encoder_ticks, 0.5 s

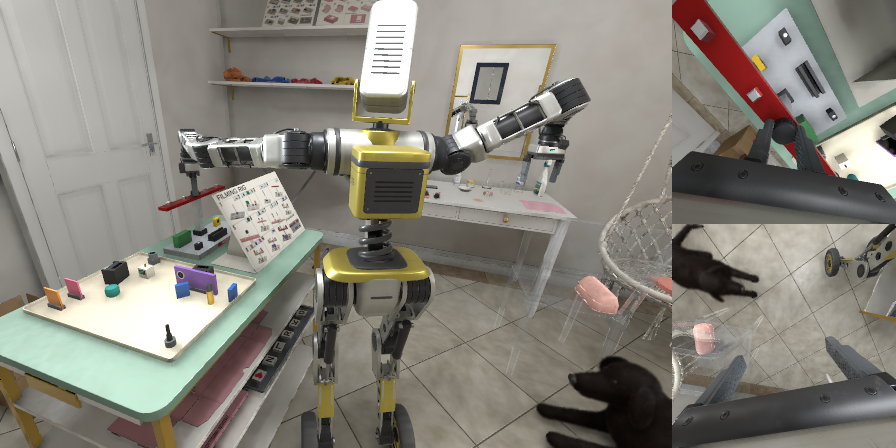R joints 29 129 -54 84 -54 78 143, 192 -649 339, 0 0 -100, 0 100 0, 110. L joints 73 65 -61 42 -106 94 -97, 441 625 210, 0 0 -100, -95 -31 0, 29. Torso joints 444. Base. Camera -782 228 560, 92 -13 -37, -13 -99 4
2375,3514,1431,2998,1436,2934,3671,110,2878,2783,1359,2524,847,3116,945,29,444,0,0,2048

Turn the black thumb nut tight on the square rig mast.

2375,3514,1431,2998,1436,2934,3671,110,2878,2784,1359,2524,848,3116,926,44,444,0,0,2048
